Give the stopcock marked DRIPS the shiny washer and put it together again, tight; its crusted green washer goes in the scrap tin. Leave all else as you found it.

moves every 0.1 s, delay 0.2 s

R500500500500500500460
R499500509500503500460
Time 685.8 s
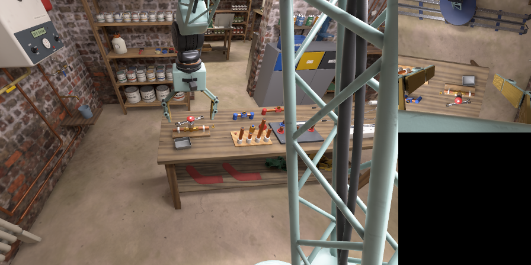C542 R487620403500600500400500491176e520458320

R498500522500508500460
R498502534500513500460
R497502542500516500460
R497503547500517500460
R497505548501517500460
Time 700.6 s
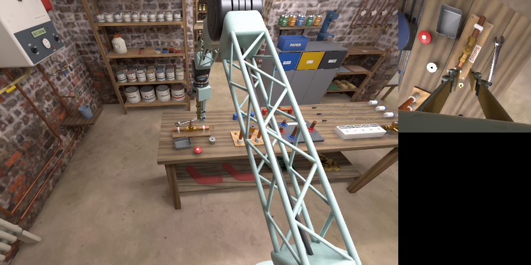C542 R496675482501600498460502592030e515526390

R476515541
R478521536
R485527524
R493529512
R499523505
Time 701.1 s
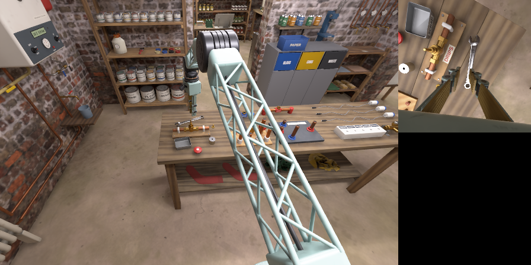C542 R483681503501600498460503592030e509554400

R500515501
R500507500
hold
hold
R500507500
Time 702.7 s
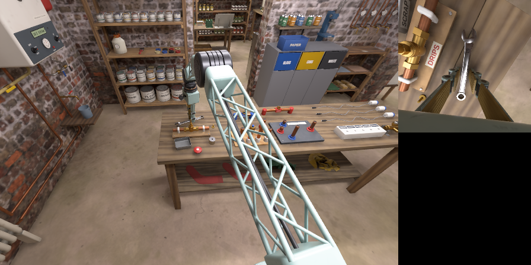C542 R482698505500600500460500592030e508562402

hold
hold
hold
hold
hold
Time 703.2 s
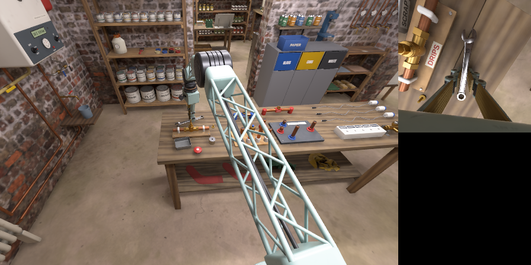C542 R482698505500600500460500592018e508562402

R501486500500501500500
R504473500500503500500
R514464498500505501500
R526468496500507501500
R538472491499508500500
R545478486499508500500
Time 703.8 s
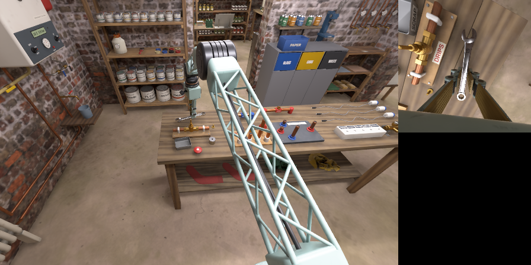C542 R488685504500600501467499594018e512550399

R546487477498509500500
R542490469498509500500
R535494462499509499500
R530496457498509498500
R520499460498507499500
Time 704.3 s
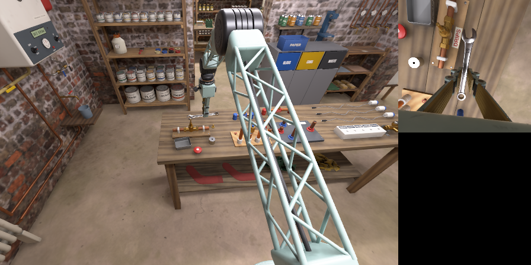C542 R511678490499600502484498599018e526527392

R512502467497505499500
R507504479497504499500
R503505489
R500503496
hold
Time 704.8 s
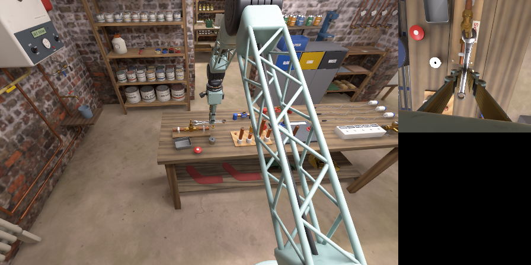C542 R518679475500600501493499600018e530516387

hold
hold
R497500499500501500500
R495500499500500500500
R493500506500494500500
R493500513500487500500
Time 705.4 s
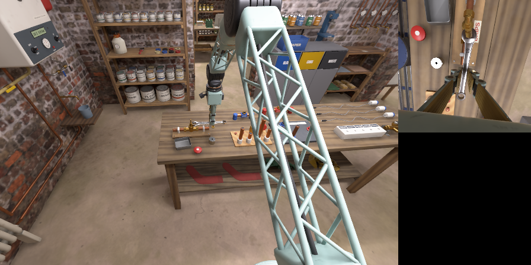C542 R518680475500600500494500600018e529517387

R493500517500485501500
R494500515501486501500
R494500512502489500500
R494499508503492500500
R496500504502496500500
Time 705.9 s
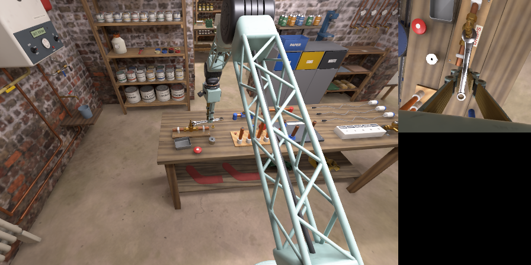C542 R514680481500600498471502596018e527523391

R497499500
hold
hold
hold
R497500498
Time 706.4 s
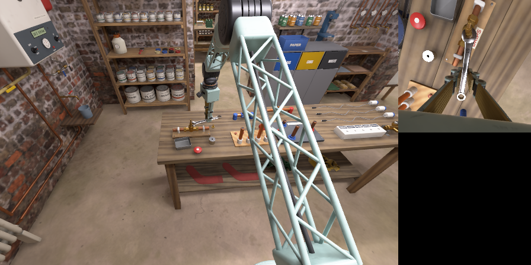C542 R512680483500600500465500594018e526523390

R495500496
R494499495
R494499497
R495500502499496501500
R495500508500491501500
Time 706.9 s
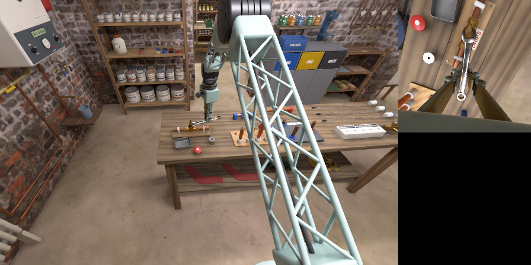C542 R511680481500600501466499594018e524522389

R492500513501486501500
R490499516502482501500
R488500516502481501500
R487500515502481501500
R485500514502481501500
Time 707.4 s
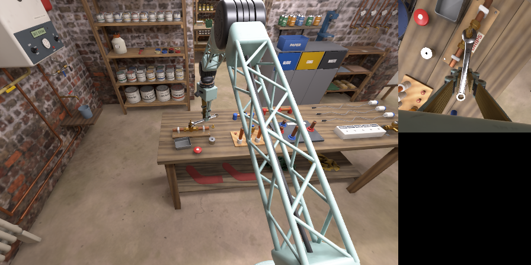C542 R507680487501600498446502584019e522529393

R485500513502481502500
R485500511502483502500
R487500508502486502500
R492500504502492501500
hold
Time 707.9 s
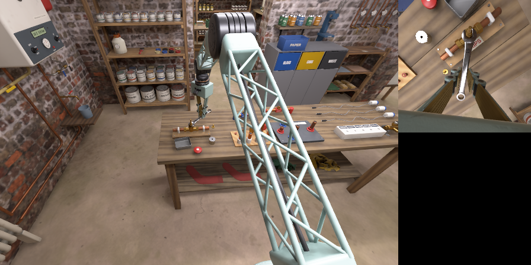C542 R501680493501600499423502563018e519535395

R500500501
hold
hold
R502499503500501500500
R504499507
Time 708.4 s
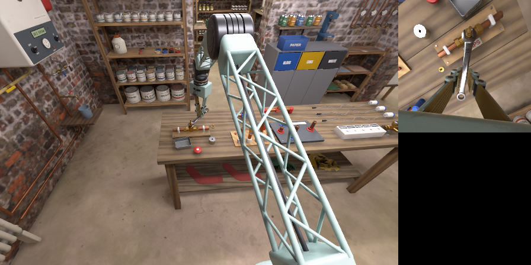C542 R499680495500600500418500557018e518535395

R506500513
R505500517500502500500
R497501519500506500500
R487500518501510500500
R479503516501513500500
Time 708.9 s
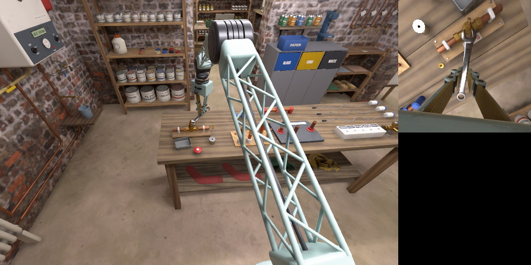C542 R501680501500600500420500560018e520543398

R474505513501515500500
R473510507501516500500
R474515500501516500500
R478520496501515501500
R484524494501514501500
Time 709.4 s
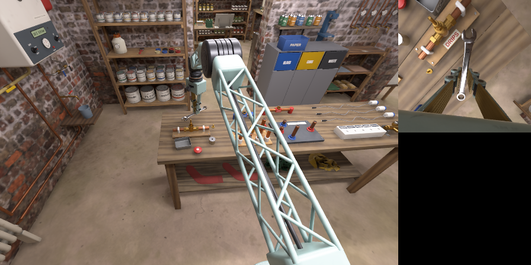C542 R488683507500600499440501580018e511555401

R491526495501513501500
R496524498500510501500
R499517500500505501500
R500511500
R500504499
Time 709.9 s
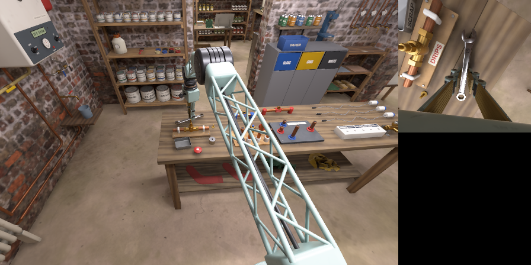C542 R482696505500600500460500592018e508561402

hold
hold
hold
hold
R500501500500500499511
hold
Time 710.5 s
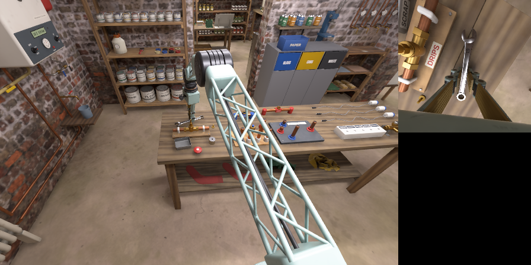C542 R482698505499600500460500592018e509561402

hold
hold
hold
hold
hold
hold
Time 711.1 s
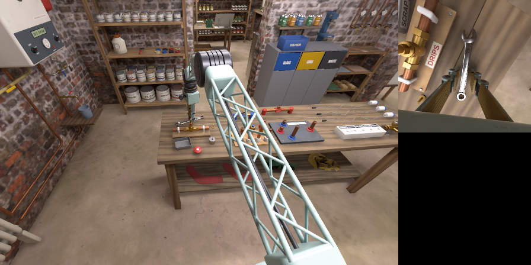C542 R482698505500600500460500592030e508562402

R500490501500504500504
R500478500500509500500
R500470499500513500500
R500470498500516500500
R500471496499517500500
R500470494499517500500
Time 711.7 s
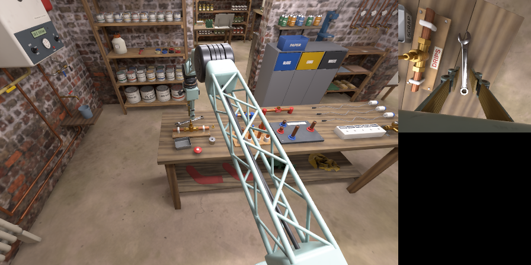C542 R482689505500600501475499597034e508556401

R500471492500517500500
R500472488499518500500
R500473485499518500500
R501476483499517500500
R501478478499517500500
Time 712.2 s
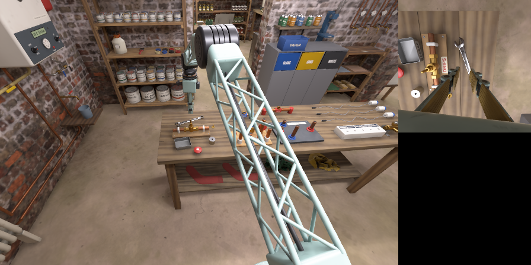C542 R482673500500600501509499600034e509542396

R501481476499517500500
R500486474499517500500
R500489472498517500500
R500492471498517500500
R501495470498517499500
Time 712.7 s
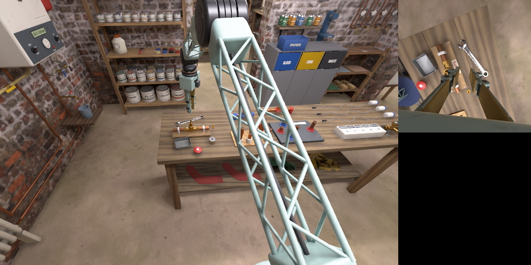C542 R482662486499600501545499590034e510520385

R501498470498517499500
R500503472499517500500
R500513480499517500500
R500523489498515500500
R500535496498509500500
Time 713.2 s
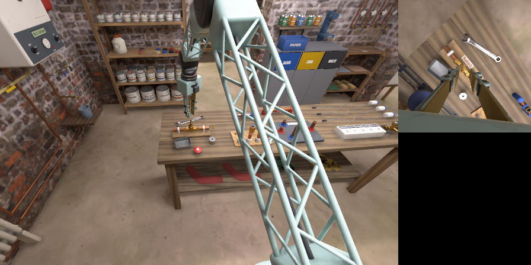C542 R483662472500600502569499572034e510510378

R500537499
R500529500
R500520500
R500508500
R500502500
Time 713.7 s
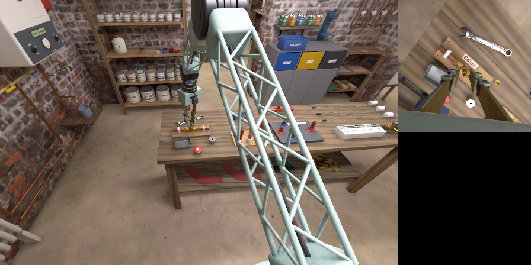C542 R483679470500600500577500564034e508518383

hold
R500500500500500500466
hold
hold
hold
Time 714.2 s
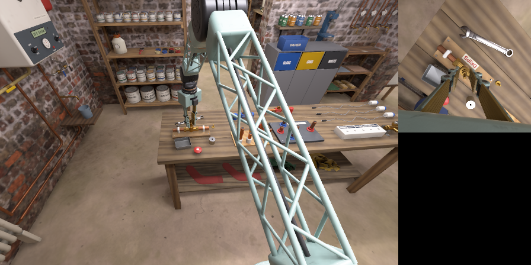C542 R483680470500600500577500564027e508519384

hold
hold
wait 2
R500499500500483500500
R500499500500466500500
R500499500500461500500
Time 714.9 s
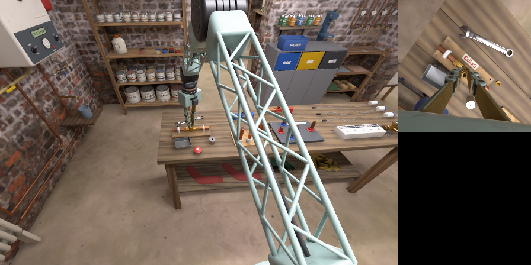C542 R483680470500600500577500564018e508519384

R500499500500461500500
R500499500500461500500
R500499500500461500500
R500499500500461500500
R500499500500461500500
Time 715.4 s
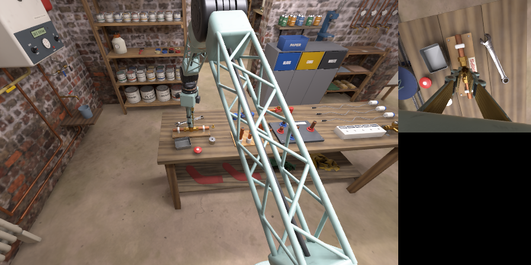C542 R483680470500600500509500600018e508519384

R500499500500462500500
R500499500500461500500
R500499500500461500500
R500499500500461500500
R500498500500461500500
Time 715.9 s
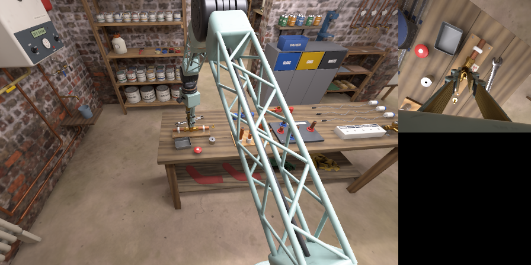C542 R483680470500600500438500578018e508519384

R500498500500461500500
R500498500500461500500
R500498500500462500500
R500498500500462500500
R500498500500461500500
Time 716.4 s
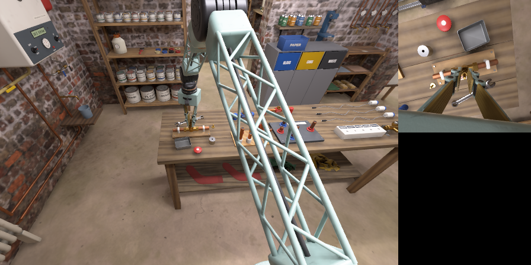C542 R483680470500600500401500514018e508519383

R500498500500461500500
R500498500500461500500
R500498500500461500500
R500498500500461500500
R500498500500461500500
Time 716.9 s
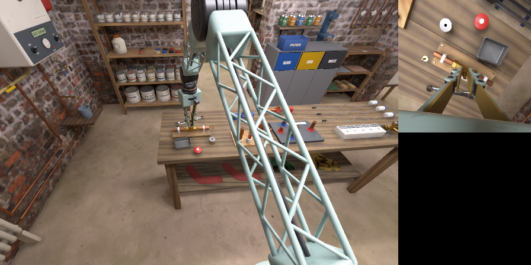C542 R483680470500600500414500449018e508519383

R500498500500461500500
R500498500500461500500
R500498500500461500500
R500498500500462500500
R500497500500461500500
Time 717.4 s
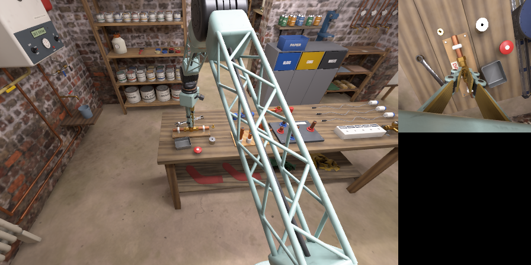C542 R483680470500600500480500402018e508518383

R500497500500461500500
R500497500500461500500
R500497500500461500500
R500497500500461500500
R500497500500462500500
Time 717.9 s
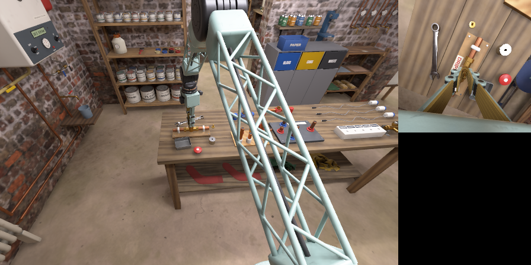C542 R483680470500600500553500415018e508518383

R500497500500462500500
R500497500500461500500
R500497500500461500500
R500497500500461500500
R500497500500470500500
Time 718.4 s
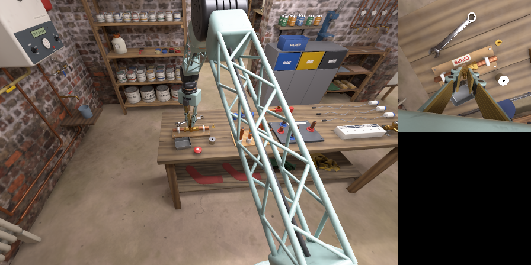C542 R483680470500600500594500467018e508518383

R500497500500486500500
hold
hold
R500497500500500500512
hold
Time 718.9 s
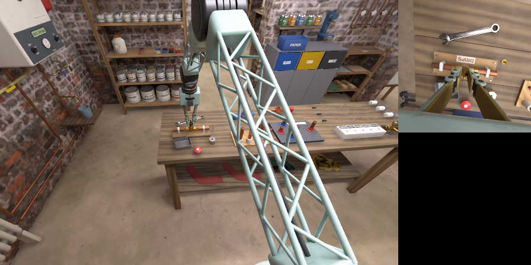C542 R483680470500600500600500509018e508518383

hold
hold
R500501499500503500500
R500501499500517500500
R500500500500533500500
R500501500500540500500
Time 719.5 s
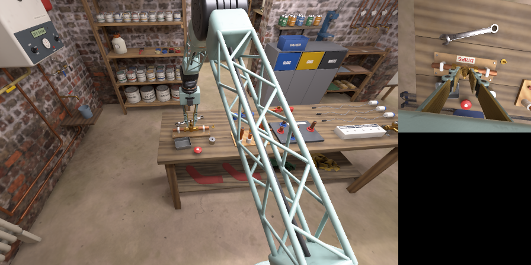C542 R483679470500600500600500504030e508518383

R500501500500540500500
R500500500500540500500
R500500500500540500500
R500501500500540500500
R500500500500540500500
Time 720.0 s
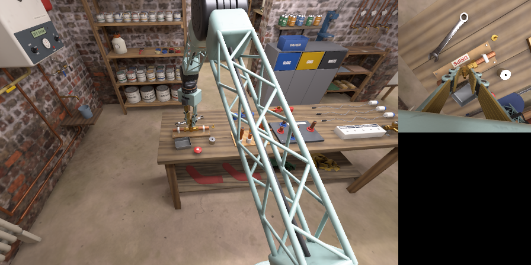C542 R483679470500600500575500434030e508518383

R500500500500540500500
R500500500500540500500
R500500500500539500500
R500500500500540500500
R500500500500540500500
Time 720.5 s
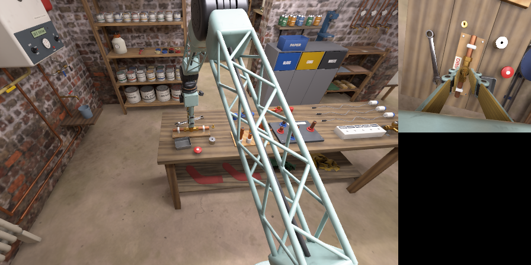C542 R483679470500600500507500400030e508518383

R500501500500540500500
R500501500500540500500
R500500500500540500500
R500500500500540501500
R500500500500540501500
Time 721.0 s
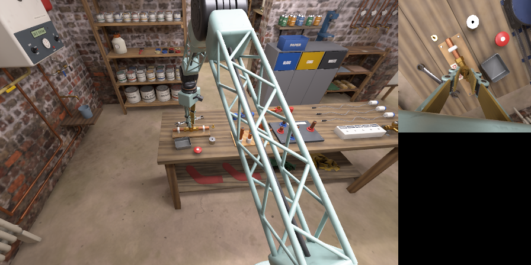C542 R483679470500600500435501424030e508518383

R501500500500540500500
R500500500500540500500
R500500500500540500500
R500500500500540500500
R500501500499539500500
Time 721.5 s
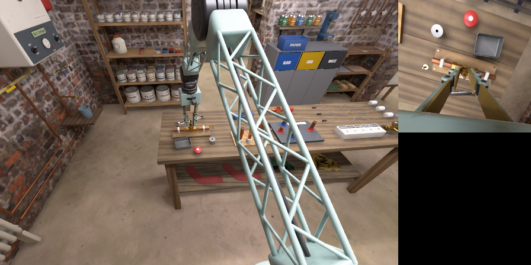C542 R483679470500600500401500484030e508518383

R500500499500540500500
R500500500500540500500
R500499500500540500500
R500501501500540500500
R500500500500540500500
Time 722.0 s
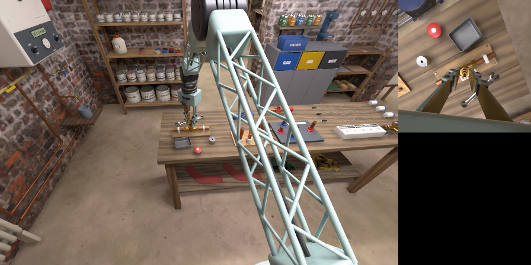C542 R483679470500600500418500558030e508518384

R500500500500540500500
R500500500500540500500
R500500500500540500500
R500500500500539500500
R500501500500540500500
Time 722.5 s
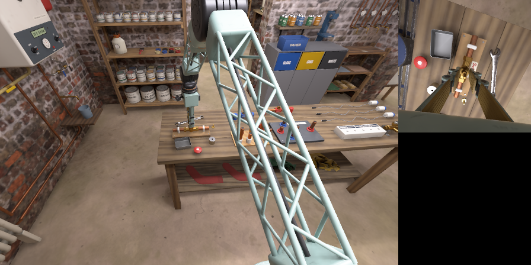C542 R483679470500600500483500599030e508519383

R500500500500532500500
R500500500500516500500
hold
hold
R500500500500499500470
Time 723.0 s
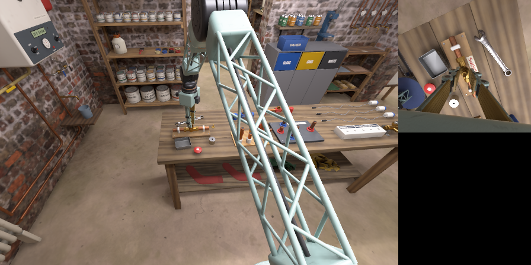C542 R483679470500600500542500591030e508519384

hold
hold
hold
hold
hold
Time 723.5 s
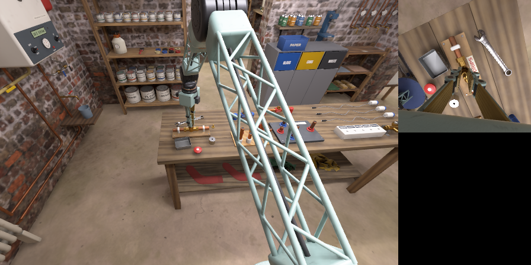C542 R483680470500600500542500591018e508519384

R500500500500492500500
R500499500500476500500
R500499500500464500500
R500499500500460500500
R500499500500460500500
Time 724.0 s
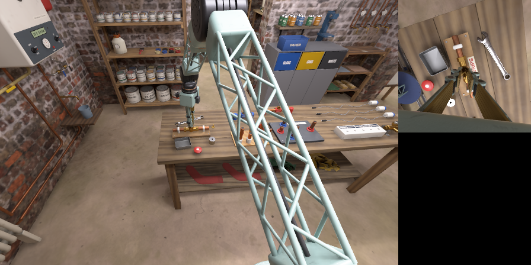C542 R483680470500600500526500597018e508519384

R500499500500460500500
R500499500500460500500
R500499500500460500500
R500499500500460500500
R500499500500460500500
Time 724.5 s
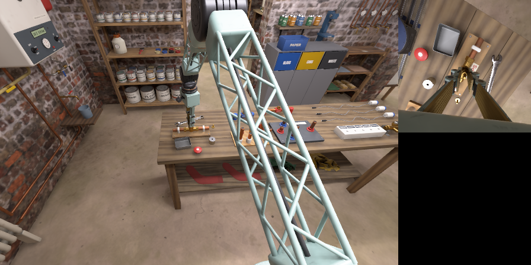C542 R483680470500600500444500583018e508519383

R500499500500460500500
R500499500500460500500
R500498500500460500500
R500498500500460500500
R500498500500460500500
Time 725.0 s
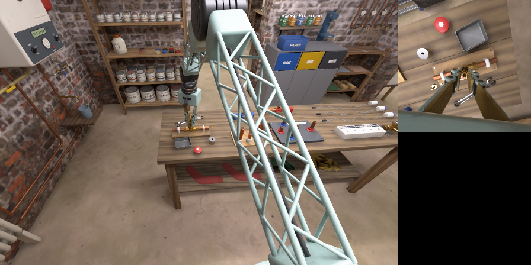C542 R483679470500600500404500527018e508518383

R500498500500460500500
R500498500500460500500
R500498500500460500500
R500498500500460500500
R500498500500460500500
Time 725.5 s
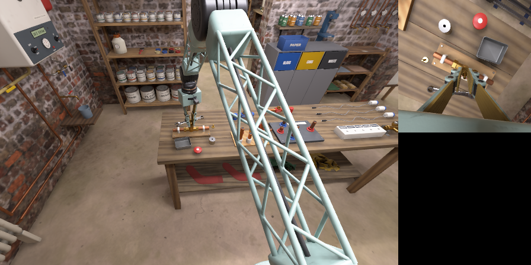C542 R483679470500600500417500445018e508518383

R500498500500460500500
R500498500500460500500
R500498500500460500500
R500498500500460500500
R500498500500460500500
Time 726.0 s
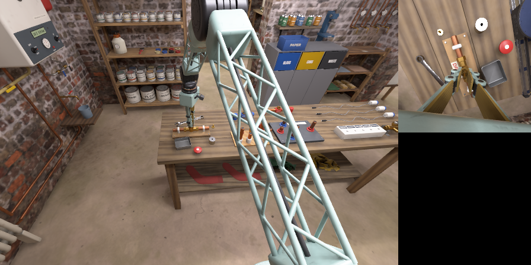C542 R483679470500600500472500404018e508518383

R500498500500460500500
R500497500500460500500
R500497500500460500500
R500497500500460500500
R500497500500460500500
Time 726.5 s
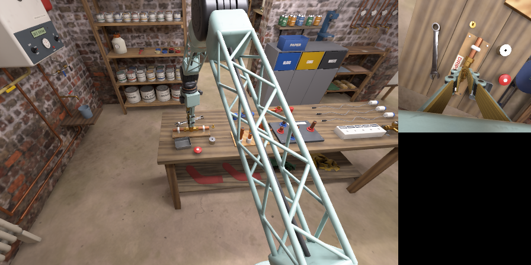C542 R483679470500600500554500416018e508518383

R500497500500460500500
R500497500500460500500
R500497500500460500500
R500497500500461500500
R500497500500474500500
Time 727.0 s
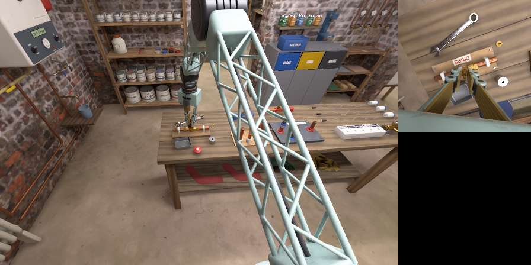C542 R483679470500600500598500478018e508518383

hold
R500497500500499500500
hold
R500497500500500500512
hold
